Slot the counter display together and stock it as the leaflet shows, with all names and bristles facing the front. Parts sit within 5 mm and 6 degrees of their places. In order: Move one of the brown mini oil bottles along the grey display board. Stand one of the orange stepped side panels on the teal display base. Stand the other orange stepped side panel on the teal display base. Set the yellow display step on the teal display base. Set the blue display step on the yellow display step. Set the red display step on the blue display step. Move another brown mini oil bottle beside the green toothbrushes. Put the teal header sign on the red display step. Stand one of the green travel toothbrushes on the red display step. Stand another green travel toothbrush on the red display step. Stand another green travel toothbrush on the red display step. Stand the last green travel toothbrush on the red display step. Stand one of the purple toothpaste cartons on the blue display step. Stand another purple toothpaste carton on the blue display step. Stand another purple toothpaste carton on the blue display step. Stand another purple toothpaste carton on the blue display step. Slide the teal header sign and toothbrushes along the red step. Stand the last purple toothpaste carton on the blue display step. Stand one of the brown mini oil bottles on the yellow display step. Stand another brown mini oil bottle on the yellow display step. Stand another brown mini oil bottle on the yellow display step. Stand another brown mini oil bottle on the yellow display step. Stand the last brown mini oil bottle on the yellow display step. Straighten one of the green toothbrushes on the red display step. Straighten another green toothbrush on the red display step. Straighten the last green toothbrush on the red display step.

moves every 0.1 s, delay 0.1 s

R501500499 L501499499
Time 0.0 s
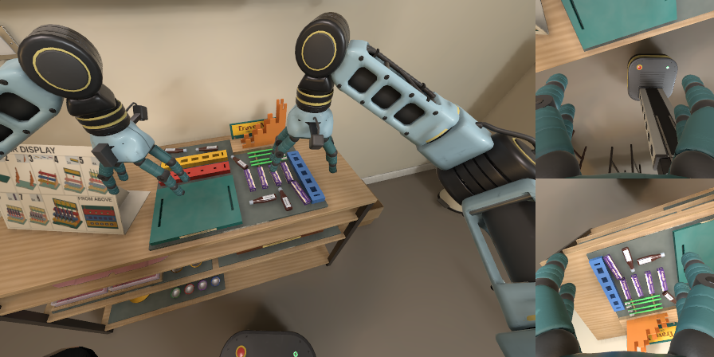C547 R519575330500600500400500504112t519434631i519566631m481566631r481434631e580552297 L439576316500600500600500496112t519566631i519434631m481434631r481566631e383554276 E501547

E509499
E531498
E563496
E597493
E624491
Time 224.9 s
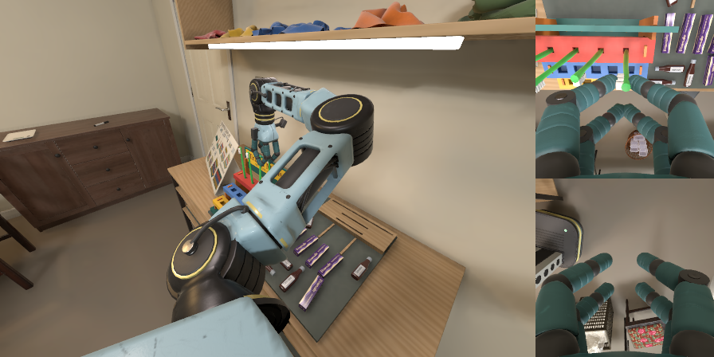C534 R615584129502600499557498418024t519480631i519520631m481520631r481480631e539531113 L498581396500600500564500423008t518510630i519486630m481494631r481504631e530530327 E570534

L500499498500488500500
L500500497500483500500
L501500496500479499500
L502500497500477499500
L502500497500477500500
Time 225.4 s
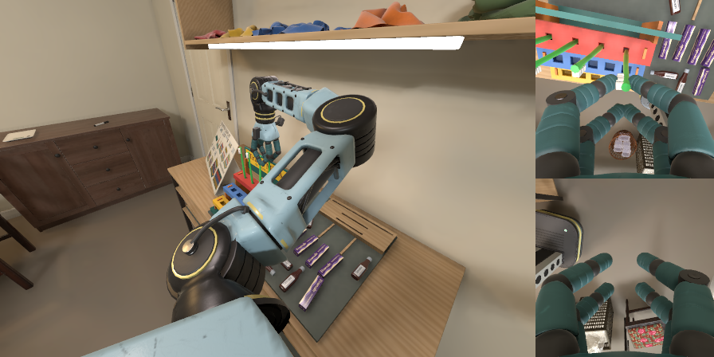C534 R615584129502600499557498418024t519480631i519520631m481520631r481480631e539531113 L498580395500600500577500436008t518510630i519486630m481494631r481504631e530530326 E570534

L502500498500477500500
L502500498500477500500e504503497
L502500498500477500500
L502500498500477500500
L503499498500477500500
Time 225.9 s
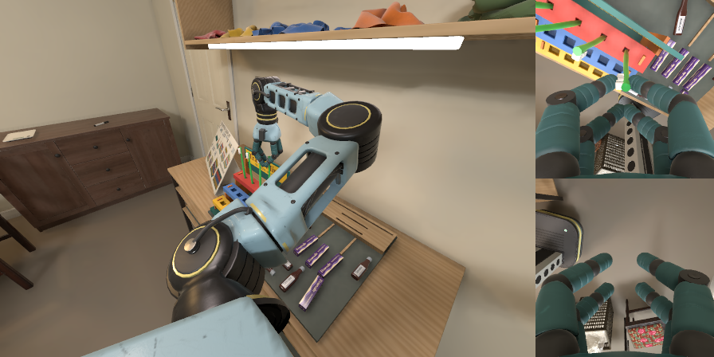C534 R615584129502600499557498418024t519480631i519520631m481520631r481480631e539531113 L500580394500600500594500467008t518510630i519486630m481494631r481504631e532532325 E570534

L503499499500477500500
L503500499500477500500
L502500499500477499500
L502500500500476499500e501501499
L503500500500476500500
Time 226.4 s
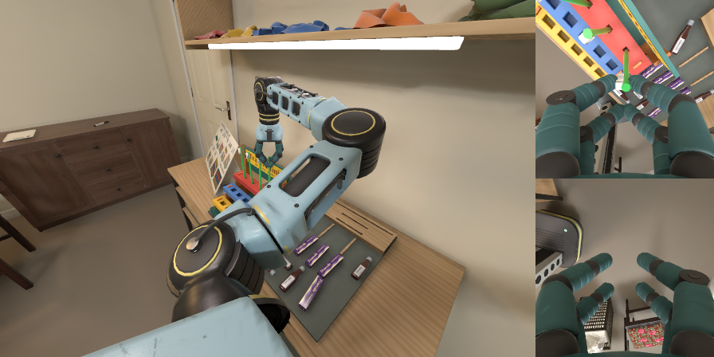C534 R615584129502600499557498418024t519480631i519520631m481520631r481480631e539531113 L501580393500600500600500501008t518510630i519486630m481494631r481504631e534535325 E570534

L503500500500477500500
L503500500500477500500
L503500501500477500500
L502500501500477500500
L502500501500478500500
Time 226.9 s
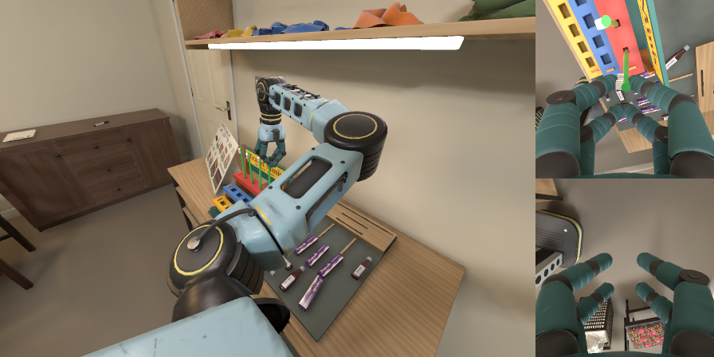C534 R615584129502600499557498418024t519480631i519520631m481520631r481480631e539531113 L503580393500600500593500536008t518510630i519486630m481494631r481504631e534536325 E570534

L502500501500480499500
L501499501500483499500
L501499501500487500500
L500499501500492500500
hold
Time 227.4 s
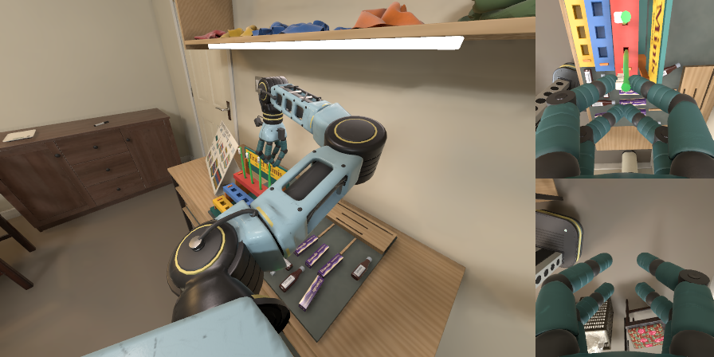C534 R615584129502600499557498418024t519480631i519520631m481520631r481480631e539531113 L504580394500600500579500561008t518510630i519486630m481494631r481504631e535538325 E570534

L499500500
hold
hold
L499500501500500501500
L500500502499500502500
hold
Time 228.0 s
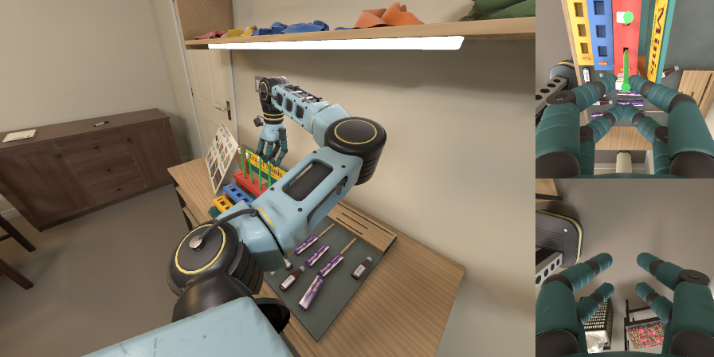C534 R615584129502600499557498418024t519480631i519520631m481520631r481480631e539531113 L505580394500600500577500564008t518510630i519486630m481494631r481504631e535539326 E570534

L499500501499500501500
hold
L499500500
L499503500
L499505500t500487494i500523488
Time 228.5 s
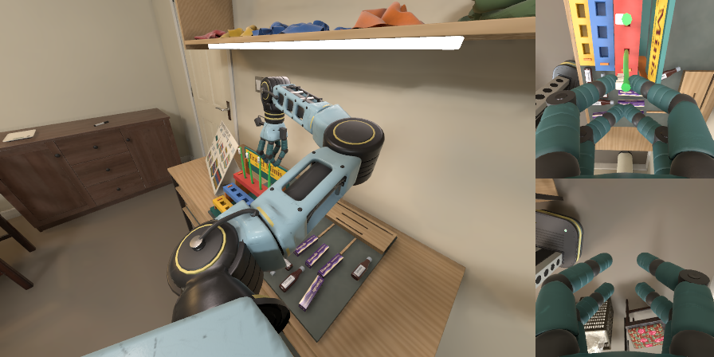C534 R615584129502600499557498418024t519480631i519520631m481520631r481480631e539531113 L505580395498600499577502564008t518510630i519486630m481494631r481504631e535539326 E570534

L499508500
L499509500e501501499
L499510500
L499510499
hold
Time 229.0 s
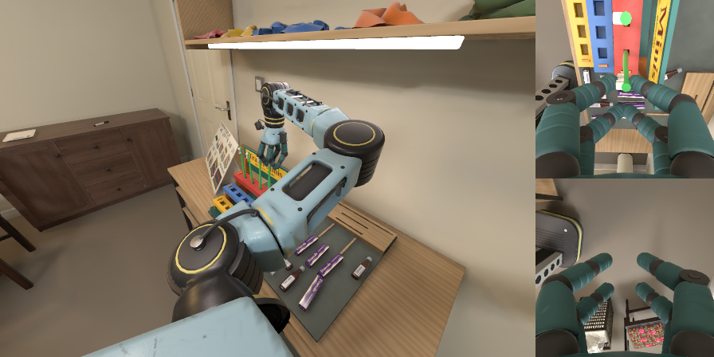C534 R615584129502600499557498418024t519480631i519520631m481520631r481480631e539531113 L505584395498600499577502564008t518510630i519486630m481494631r481504631e535540326 E570534

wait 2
L499500500
hold
Lt500490496i500518492m500519490r500481490
Lt500497499i500506498m500507497r500493497
Lt500501500i500499500m500499500r500501500
Lt500503500i500497500m500497500r500503500
Lt500505500i500495500m500495500r500505500
Lt500515500i500485500m500483499r500519499
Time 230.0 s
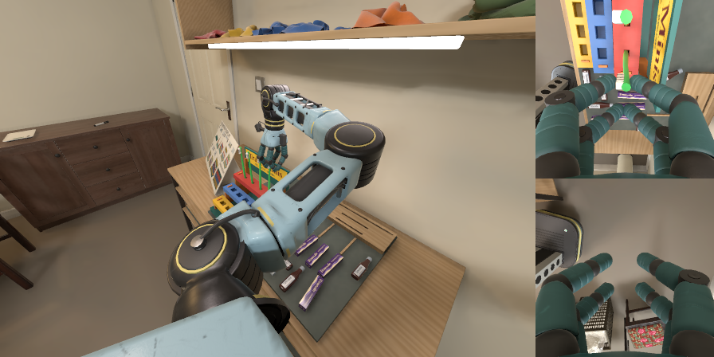C534 R615584129502600499557498418024t519480631i519520631m481520631r481480631e539531113 L505585395498600499577502564012t518512630i519484631m481492632r481506632e535540326 E570534

Lt500513500i500487500
Lt500508500i500494500
Li500501500m500494500
hold
Lr500501500
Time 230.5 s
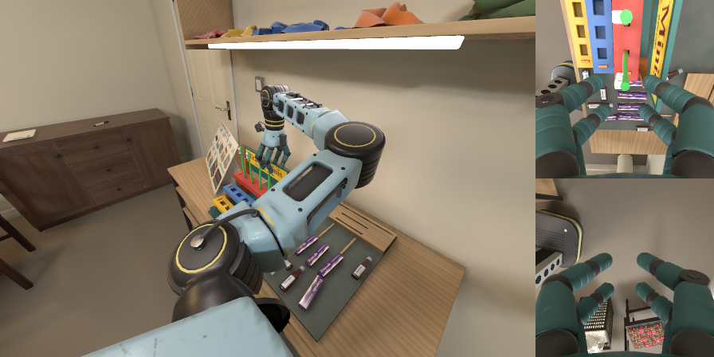C534 R615584129502600499557498418024t519480631i519520631m481520631r481480631e539531113 L505585395498600499577502564036t518526631i519474631m481476631r481525631e535540326 E570534

hold
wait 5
Le497486497
Le493472495
Le488462493
Le484461493
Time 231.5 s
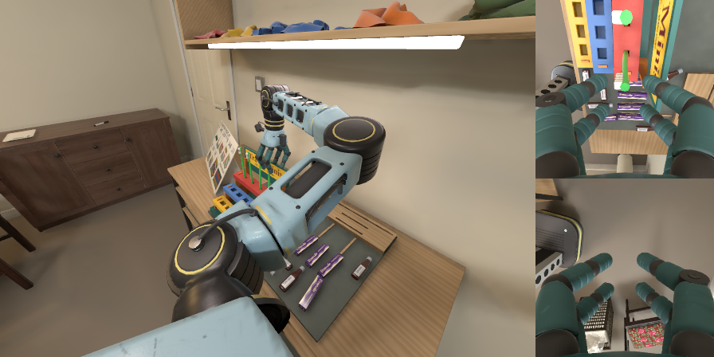C534 R615584129502600499557498418024t519480631i519520631m481520631r481480631e539531113 L505586395498600499577502564034t518525631i519475631m481475631r481525631e534537325 E570534

L499493500e484466493
L500480500e487475495
L503472496500503500500e493482492
L511476488500509500500e502487485
L519488481500515500500e510491477
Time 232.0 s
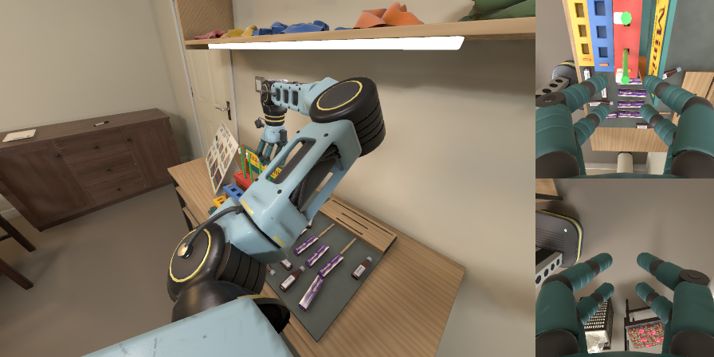C534 R615584129502600499557498418024t519480631i519520631m481520631r481480631e539531113 L505581394498600499578502563034t518525631i519475631m481475631r481525631e529523322 E570534

L526503476500520500500e516496473
L530515475500522500500e517500473
L531524477499524500500
L531529481499524500500
L529533484499524500500
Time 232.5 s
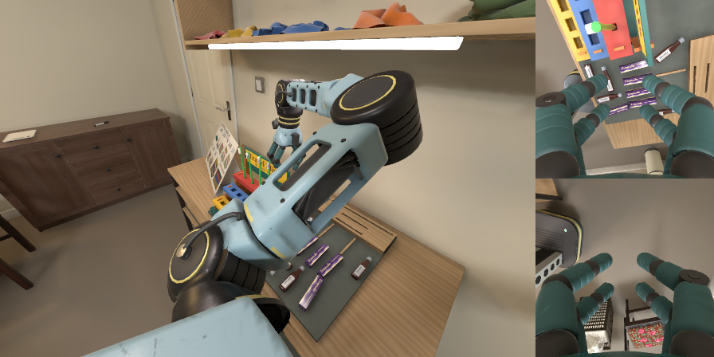C534 R615584129502600499557498418024t519480631i519520631m481520631r481480631e539531114 L516582385498600500592502539034t518525631i519475631m481475631r481525631e534521311 E570534

L528536486500524499500e511507485
L527538486500524499500e510508488
L526538486500524499500e509508489
L525539485500524500500e510510490
L524541484500524500500e509511490
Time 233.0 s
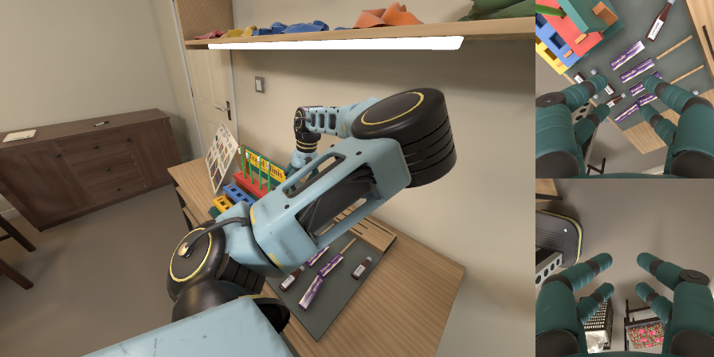C534 R615584129502600499557498418024t519480631i519520631m481520631r481480631e539531113 L529597378498600500600502503034t518525631i519475631m481475631r481525631e539525305 E570534

L524542481500523499500
L523542478500523499500
L523541475499524499500
L522542472499524499500e509511487
L522542469499524499500e508510486
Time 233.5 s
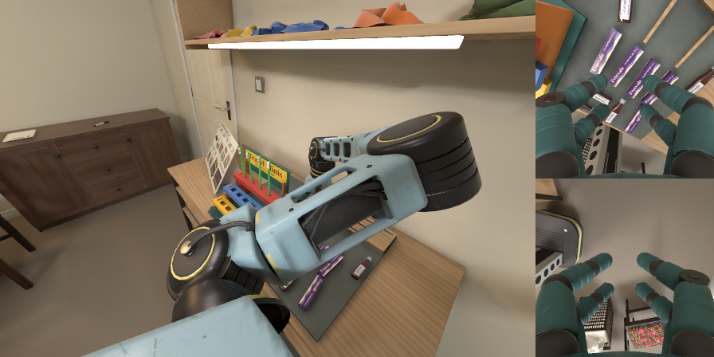C534 R615584129502600499557498418024t519480631i519520631m481520631r481480631e539531114 L541617368499600501593501464034t518525631i519475631m481475631r481525631e544531298 E570534

L521543466500524499500e508511483
L521542464500524499500e507511483
L519541463500523499500
L518539465499522499500
L515535471499520499500
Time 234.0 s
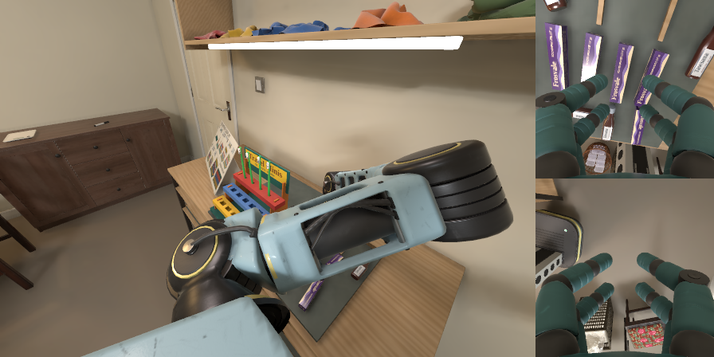C534 R615584129502600499557498418024t519480631i519520631m481520631r481480631e539531114 L549634355499600501577501436034t518525631i519475631m481475631r481525631e547535292 E570534

L511528479499516499500
L507519488499511499500
L503510494
L500504498500502500500
hold
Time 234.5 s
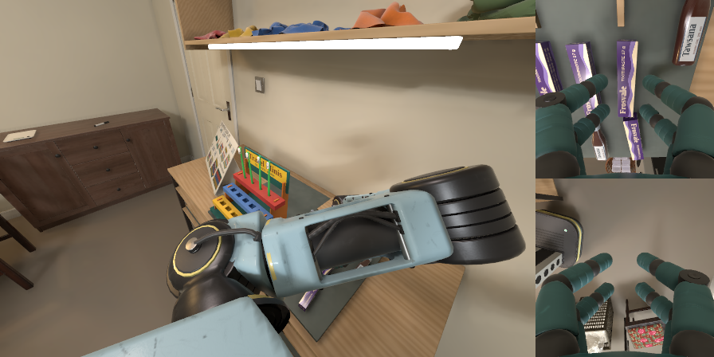C534 R615584129502600499557498418024t519480631i519520631m481520631r481480631e539531114 L554645346500600500561500421034t518525631i519475631m481475631r481525631e549540289 E570534

hold
hold
L500508501
L500517501e502509507
L500521500e502511510
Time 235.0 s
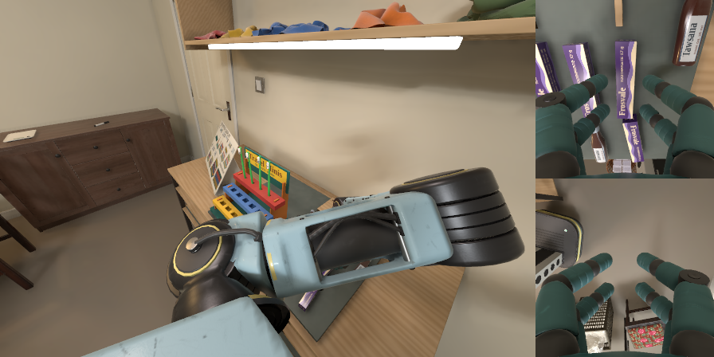C534 R615584129502600499557498418024t519480631i519520631m481520631r481480631e539531114 L554647346500600500561500421034t518525631i519475631m481475631r481525631e549540289 E570534

L499520500
L499517500
L499514500
L499509501
hold
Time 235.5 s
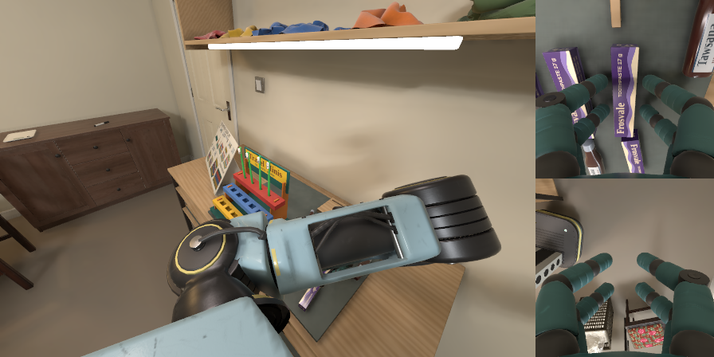C534 R615584129502600499557498418024t519480631i519520631m481520631r481480631e539531114 L555655346500600500561500421034t518525631i519475631m481475631r481525631e550545293 E570534

hold
hold
Lt500495500i500505500m500505500r500495500
Lt500490500i500510500r500490500
Li500504500m500505500
Lt500496500i500504500m500505500r500496500
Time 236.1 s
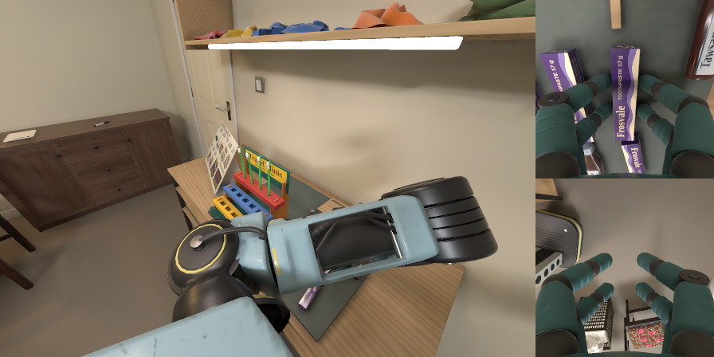C534 R615584129502600499557498418024t519480631i519520631m481520631r481480631e539531114 L555656346500600500561500421023t518519631i519480631m481479631r481520631e550546293 E570534

Lt500502500i500499500m500505500r500501500
Lt500495498i500510497m500509497r500492497
Lt500485494i500524490m500522490r500477490
Lt500475489i500535481m500533482r500464480
L499498500t500475487i500536478m500535479r500463477
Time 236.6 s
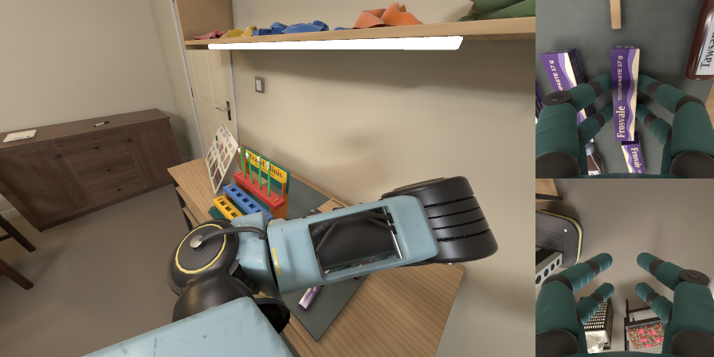C534 R615584129502600499557498418024t519480631i519520631m481520631r481480631e539531114 L555656346500600500561500421018t518517630i519483631m481483631r481517631e550546293 E570534

L498490500t500476488r500464478
L497481502501500499500
L488472508503500496500
L478467514506500492500
L465465520508499489500e485461513
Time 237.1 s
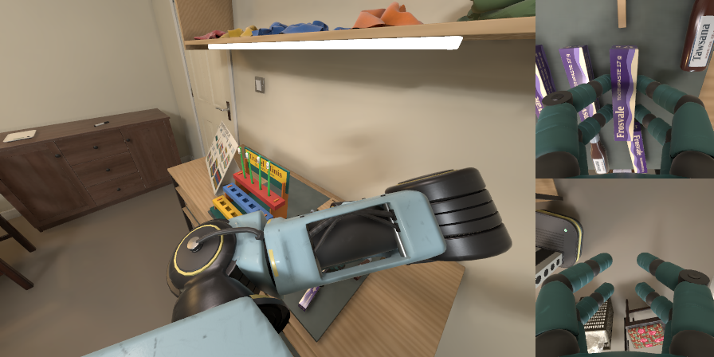C534 R615584129502600499557498418024t519480631i519520631m481520631r481480631e539531114 L553649347503600502561500421017t518516630i519483631m481483631r481516630e549542292 E570534

L456465523509499488500
L450465524510499488500
L448466523510499488500
L447466523510499488500
L447467522510499488500
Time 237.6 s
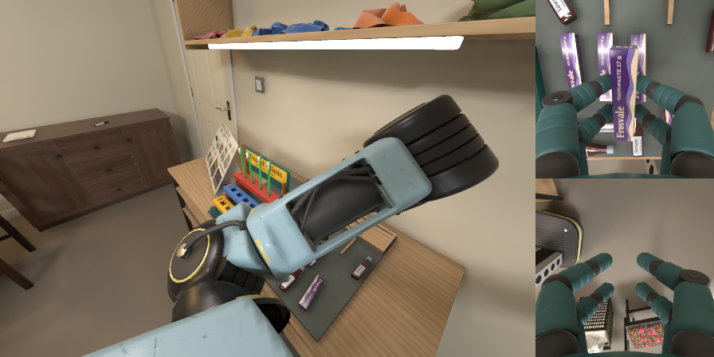C534 R615584129502600499557498418024t519480631i519520631m481520631r481480631e539531114 L532632359523596518562499422017t518516630i519483631m481483631r481516630e540523301 E570534

L447468523510499488500
L447469524511499487500
L447470525511499487500
L447472526512499487500
L447474529512500486500
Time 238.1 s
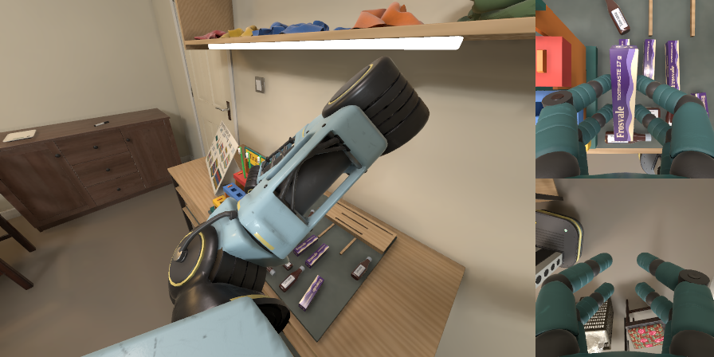C534 R615584129502600499557498418024t519480631i519520631m481520631r481480631e539531114 L513619368539586531563499423017t518516630i519483631m481483631r481516630e531518312 E570534

L447476531513500486500
L447479534513500485500
L447482537514499484500e442507546
L449487540514499483500
L451492543515499483500
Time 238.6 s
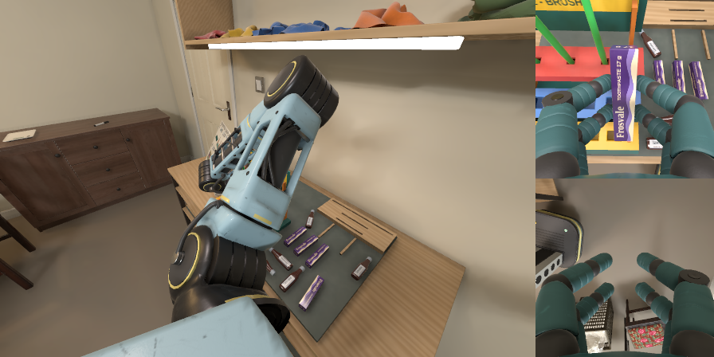C534 R615584129502600499557498418024t519480631i519520631m481520631r481480631e539531113 L489608385559565548564499423017t518516630i519483631m481483631r481516630e506519336 E570534

L455498544515499483500
L459502545515499483500
L463507546515499483500
L467510546515499483500
L470514545516499483500
